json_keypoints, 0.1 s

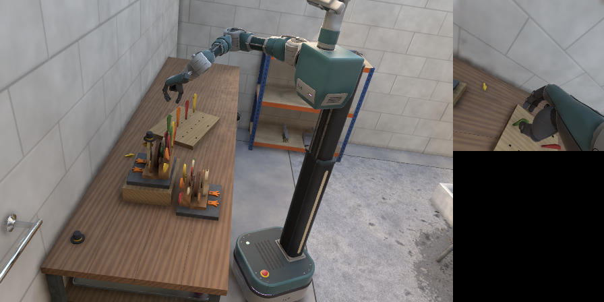R 560 -313 272, 0 -7 -100, 77 -64 4, 26, tips 15 26 124, 24 67 126, 7 67 125, -10 40 66, -22 39 59. Base. Camera 947 1086 960, -37 -75 -54, -92 37 13
{"arm": {"points": [560.5, -305.0, 391.8, 542.6, -298.4, 271.1, 578.3, -327.8, 273.1], "thumb": [15.3, 26.1, 124.4], "index": [23.9, 67.4, 125.8], "middle": [6.6, 67.5, 125.3], "ring": [-9.9, 40.1, 65.6], "little": [-21.6, 39.3, 59.3]}, "base": [0.0, 0.0, 0.000]}

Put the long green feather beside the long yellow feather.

{"arm": {"points": [551.3, -355.7, 359.8, 536.0, -346.2, 238.9, 570.8, -376.5, 241.0], "thumb": [15.5, 26.1, 124.4], "index": [23.8, 67.5, 125.8], "middle": [6.5, 67.6, 125.3], "ring": [-10.0, 40.3, 65.5], "little": [-21.5, 38.6, 59.5]}}
